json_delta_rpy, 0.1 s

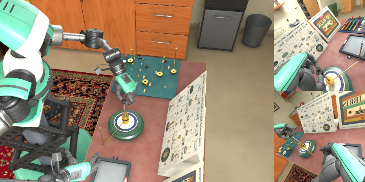R 296 -336 923, -9 88 -48, 96 -5 -27, 96, tips 15 -12 123, 21 106 124, 4 106 125, -13 107 122, -28 104 102. L 470 -97 936, -14 -15 -98, -71 70 0, 8, tips 18 -30 106, 18 -62 108, 6 -43 68, -10 -41 60, -21 -40 55. Base. Camera 493 -870 1869, 3 67 -74, 100 -7 -2

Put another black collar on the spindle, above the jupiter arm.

{"left": {"position": {"x": -0.2, "y": -0.3, "z": -8.5}, "rotation": {"roll": -1.1, "pitch": 1.1, "yaw": 0.0}, "grip": 0.07}}
